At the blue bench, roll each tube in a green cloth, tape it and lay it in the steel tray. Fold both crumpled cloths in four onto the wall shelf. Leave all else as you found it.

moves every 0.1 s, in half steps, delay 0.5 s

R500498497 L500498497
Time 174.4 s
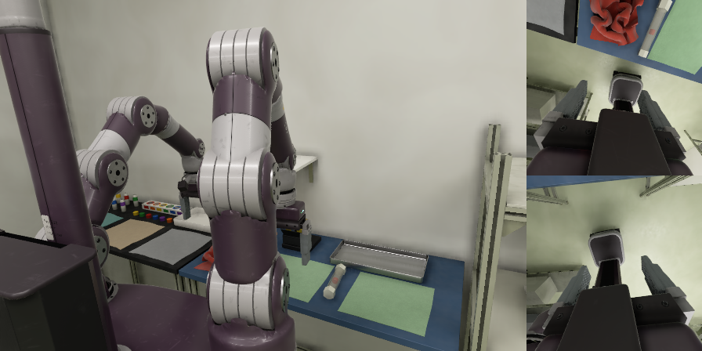C516 R506602424500600499591500460094e494499374 L442611509500600500591500459094e423520452

hold
L497498497
L495498496 B501499500
L493498497 B502498499
L493498497 B503497499
R501500498 L491498495 B503497499
L488498493 B504496499
L485498493 B505495499
L483498492500498500500 B505495499
L483498492 B505495498
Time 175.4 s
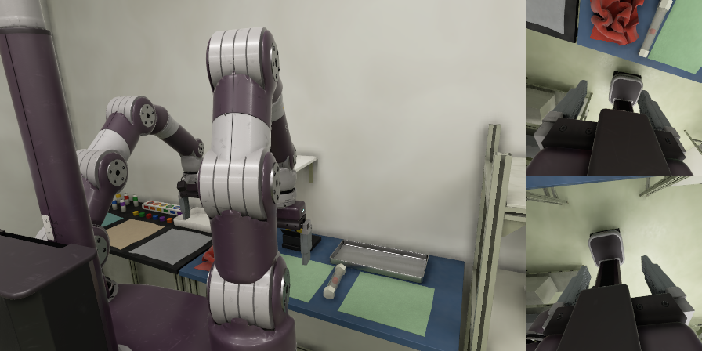C516 R507602424500600499591499459094e495499374 L442611509500600500591500458094e423520452

L481498492 B506494498
L479498491 B507493498
L478498490 B507493498
L476498491 B508493498
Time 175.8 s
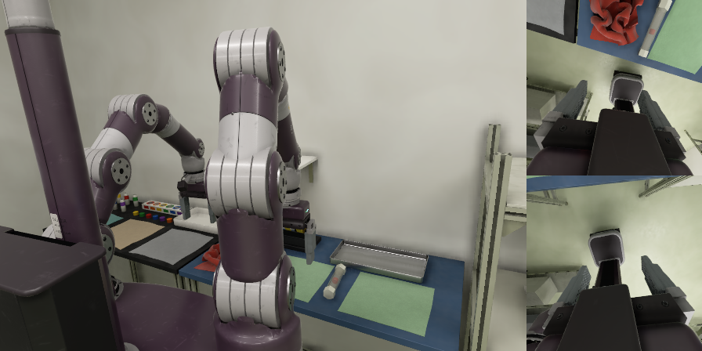C516 R510602425500600499591500459094e498499375 L442611509500600500591500458094e425518452

L473498489500498500500 B508492498
L472498490 B508491497
L470498489 B509491497
L470498486 B510491497
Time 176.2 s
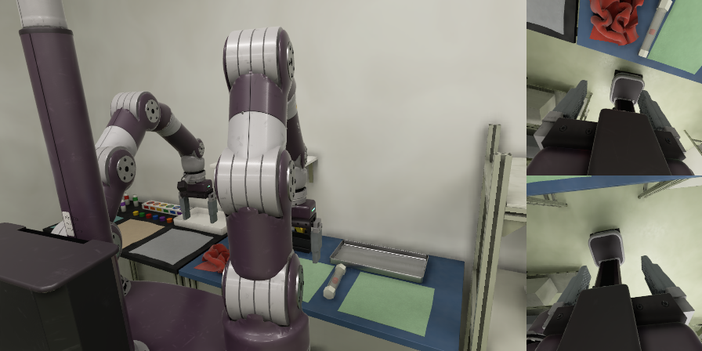C516 R513602426500600499591500459094e502499376 L442611509500600500591500458094e427517452

L469498488 B510490497
L468498489500498500500 B510490497
L466498488 B511489497
L466498485 B511489497
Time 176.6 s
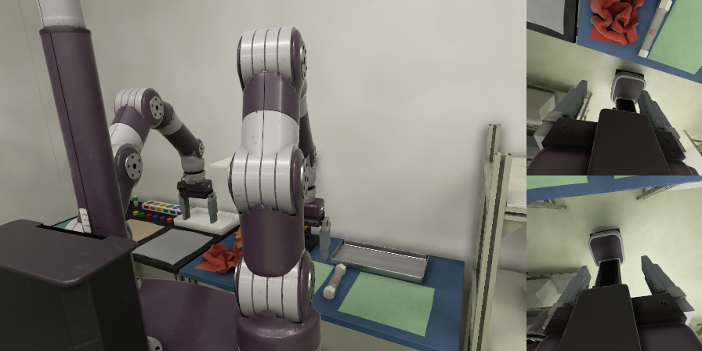C516 R518602427500600499591499458094e505499377 L442611509500600500591500459094e428516452

L466498485500498503500 B511489497
L463498486 B511489497
L462496487 B512488497
L463498486500498500500 B512488496
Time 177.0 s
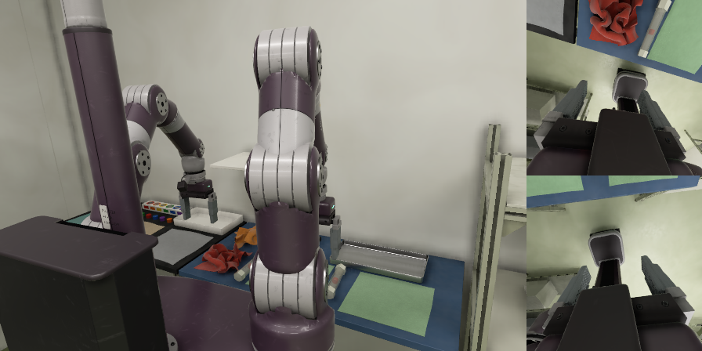C516 R524603429500600499590500457094e511499379 L442611509500600500591500458094e431514453

L463498486 B512488496
L461498484 B512488496
L459498485 B513488497
L460498486499498502500 B513487497
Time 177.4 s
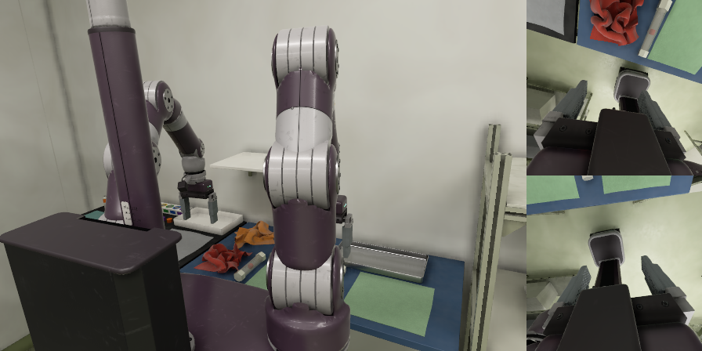C516 R531602430500600499590500456094e517499380 L442611509500600500591500458094e435512454

L460498486 B513487496
L461498484500498500500 B512488496
L461498484 B512488496
L460498486 B512487496
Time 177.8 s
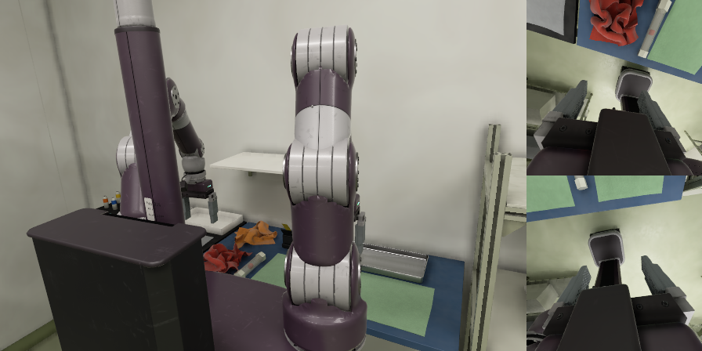C516 R539602432500600499589500455094e526499383 L442611509500600500591500458094e440510455

L460498486499498502500 B513487497
L463498486 B513488497
L463498486502498501500 B512488496
L463498486 B512488496
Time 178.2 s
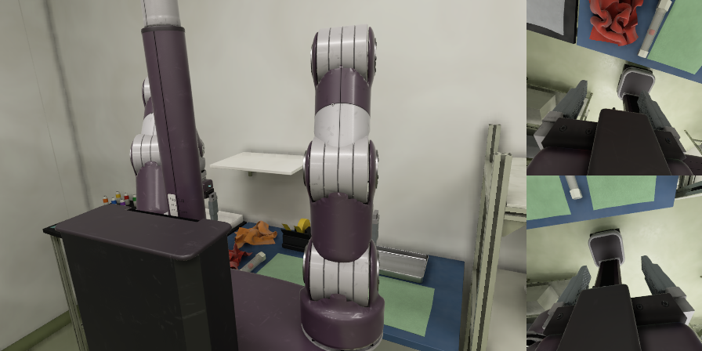C516 R547603434500600499589500454094e533499384 L443611509500600500591500458094e444509456

L461498484 B512488497
L463498486499498502500 B511489497
L464498487 B511489497
L464498487 B511489496
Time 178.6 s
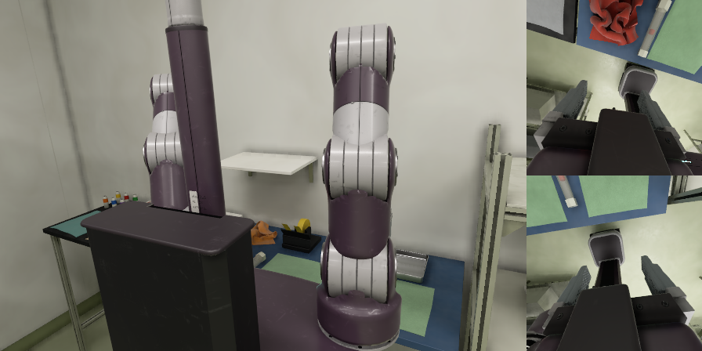C516 R554602435500600499589500454094e539499386 L443611509500600500591500458094e447509457

L467498486500498500500 B511489497
L469498488 B511490497
L469498488 B510490497
L469498488 B509490497
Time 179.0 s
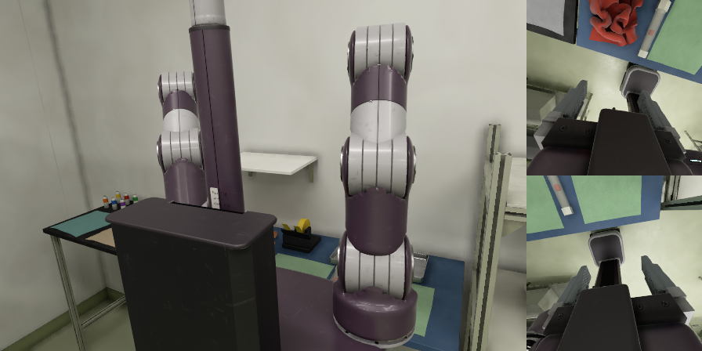C516 R561602436500600499588500453094e546499387 L443611509500600500591500458094e452508457

L472498487 B509491497
L473498489502498501500 B509492497
L473498491 B509492498
L475498490 B508492498
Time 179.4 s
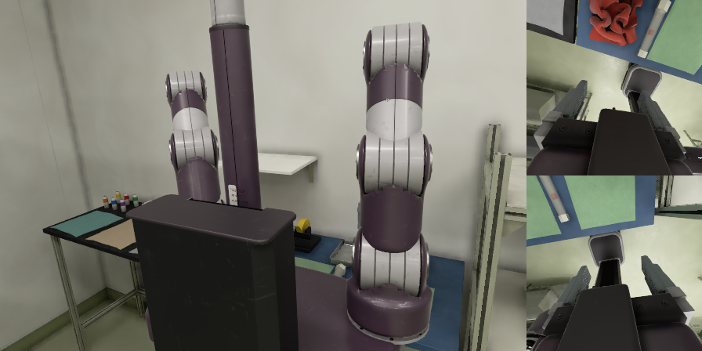C516 R568602438500600499588500452094e552499389 L443611509500600500591500458094e455508459

L478498490 B507493498
L479498491 B507493498
L479496491500498500500 B506493498
L483498492 B505494498
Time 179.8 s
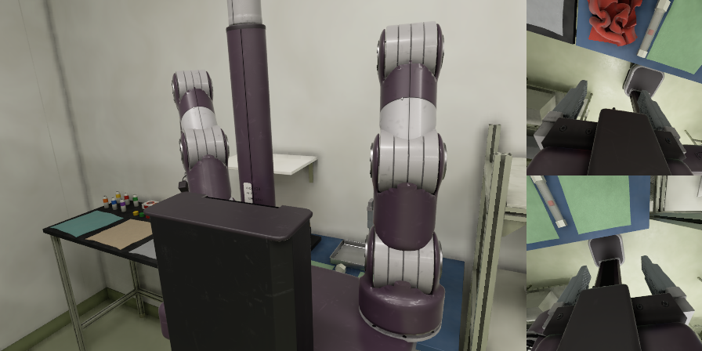C516 R574602439500600499587500451094e557499390 L443611509500600500591500458094e459508459

L485498493 B505495499
L485498493 B505496499
L488498496 B504496499
L491498495 B503497499
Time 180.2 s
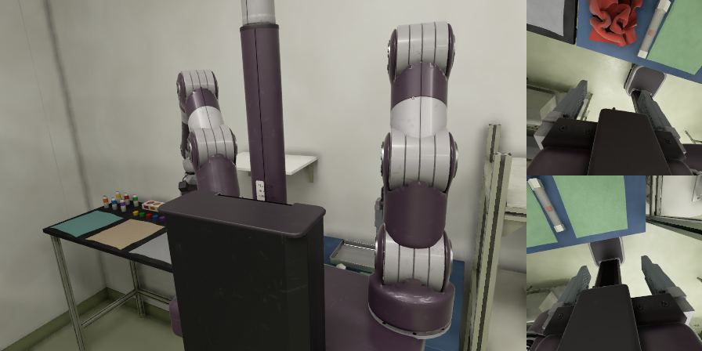C516 R579602440500600499587499450094e563499391 L443611509500600500591500458094e462508460

L492498494 B503497499
L494498495
L495498496 B502499500
hold
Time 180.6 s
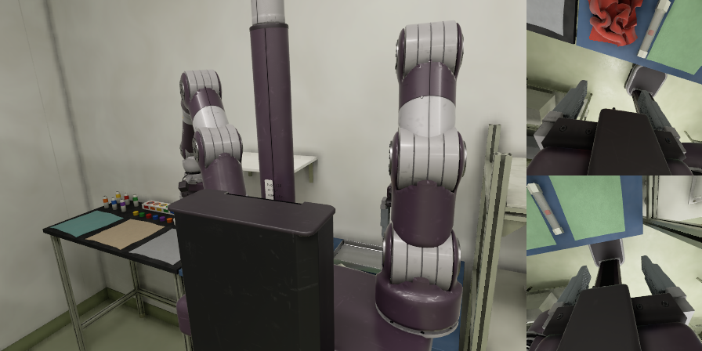C516 R582602440500600499587500450094e566499391 L443611509500600500591500458094e464508461

hold
hold
hold
L525498494
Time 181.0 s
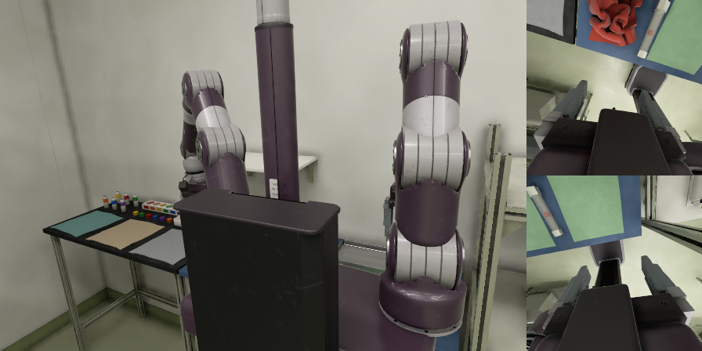C516 R584602440500600499587500450094e567499392 L443611509500600500591500458094e464508461

L550502492500502500495
L577504490
L600508488500502500496
L608512487
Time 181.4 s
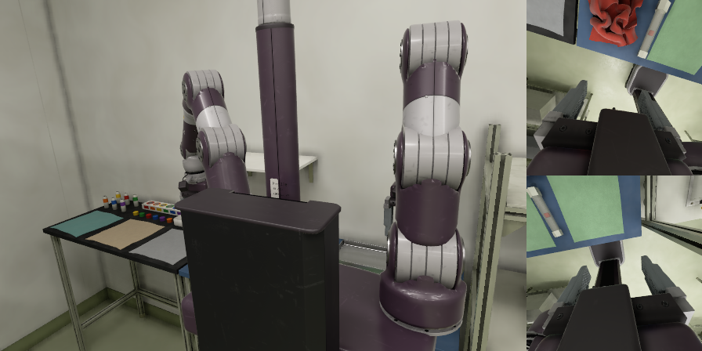C516 R584602441500600499587499450094e567499392 L443611510500600500591500458094e464508461

L607516486500504497496
L605520484500504497500
L605522484500502497497
L604524486500502497500
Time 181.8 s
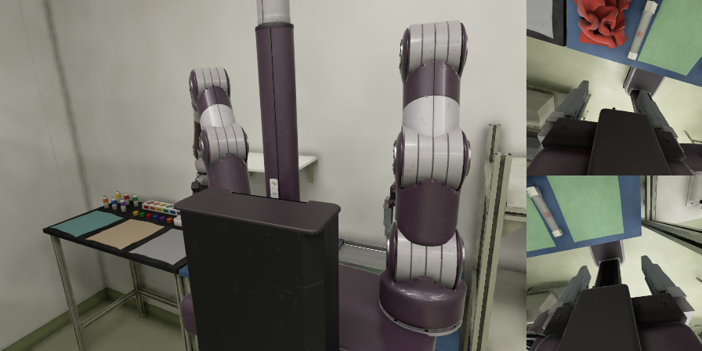C516 R584602441500600499587499450094e567499392 L458613508499600500590501457085e471506460

L602528485500504497496
L601530483
L599530485500502497496
L599530485500504497500
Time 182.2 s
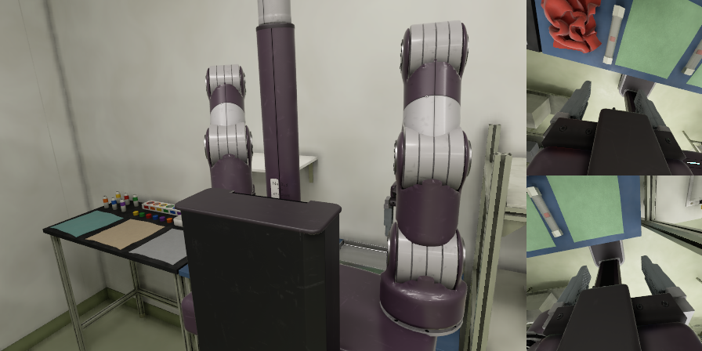C516 R584602440500600499587499450094e567499392 L481617506499600500589501455078e481506460

L598532484500504497496
L596536482501500498500
L595540481501498498496
L593544483500496497500
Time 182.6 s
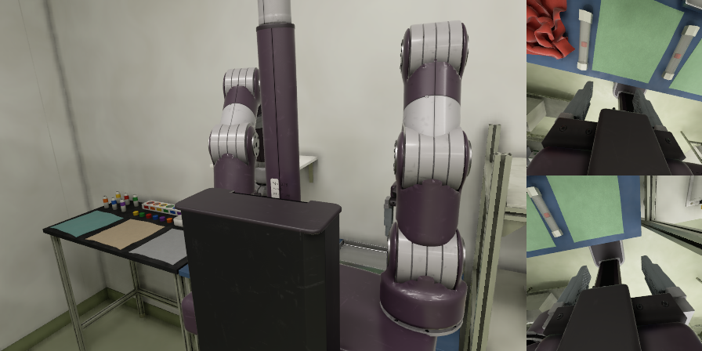C516 R584602440500600499587499450094e567499392 L502623503499600500589501454070e491509463

L592550484500496497496
L591556483500496497500
L585556481500496497500
L569548484
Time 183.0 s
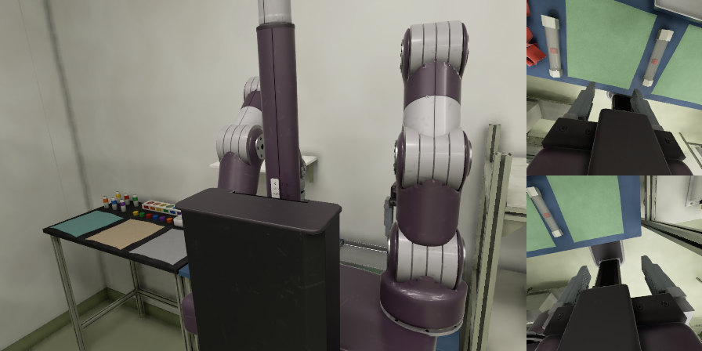C516 R584602440500600499587499450094e567499392 L520630500499600500588501453062e501513466

L550536489501498496500
L525518494
L507504498501500498497
L500500497500500500497
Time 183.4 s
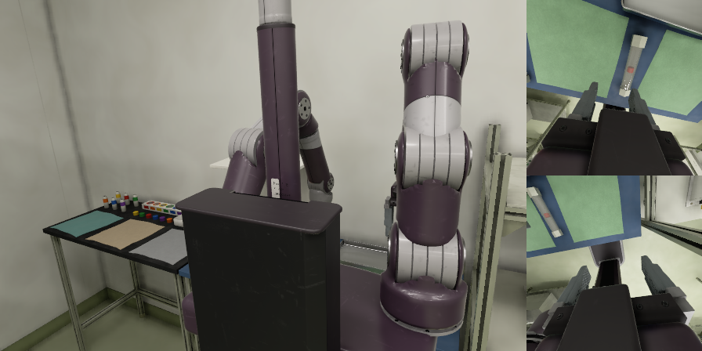C516 R584602441500600499587499450094e567499392 L540642497499600500589501455058e515523469

hold
hold
hold
hold
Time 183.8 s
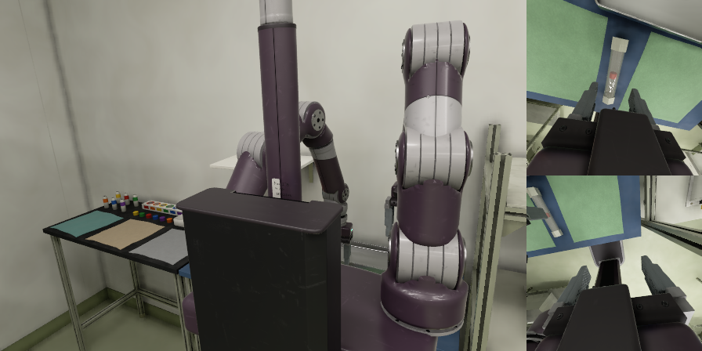C516 R584602440500600499587500450094e567499392 L549648495500600500590500456055e524530469

hold
L497496500
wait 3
L498510499
L499524502
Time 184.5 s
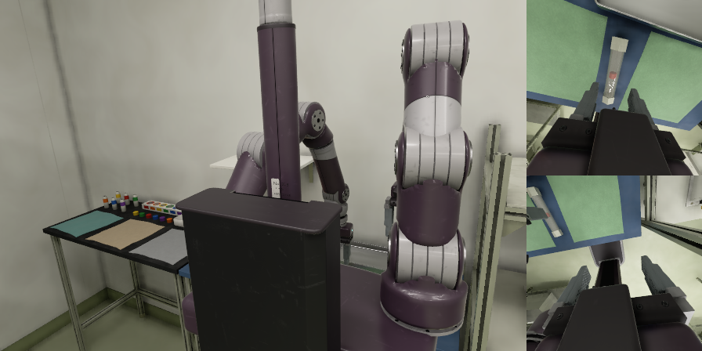C516 R584602440500600499587500450094e567499392 L549648495500600500590500457055e524530470

L497538503
L497548503501498498497
L499554502
L499552502
L499542502
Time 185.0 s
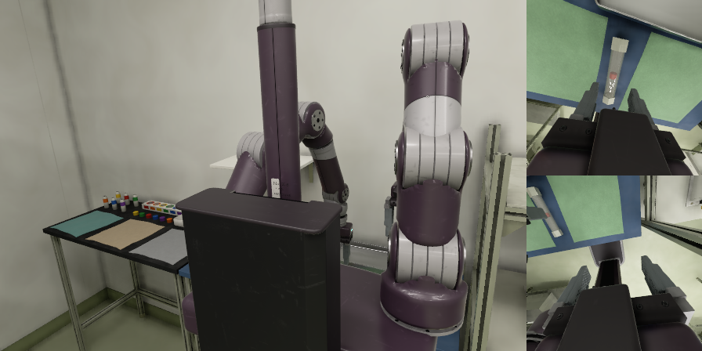C516 R584602440500600499587500450094e567499392 L548649495500600500590500457055e524531470

L498530499
L498516499
hold
hold
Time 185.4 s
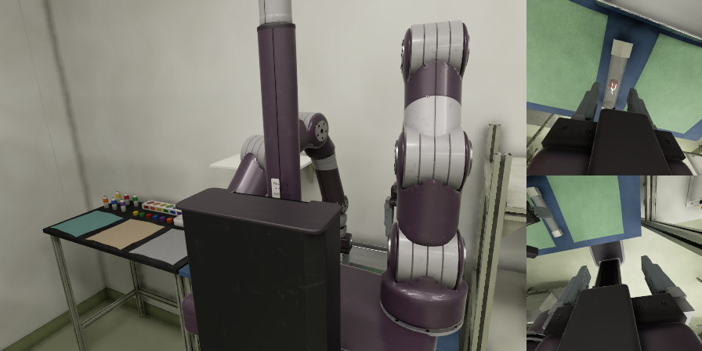C516 R584602440500600499587500450094e567499392 L548659496500600500590500457052e527539474

hold
L498498499500500500497
hold
L498498499500500500497
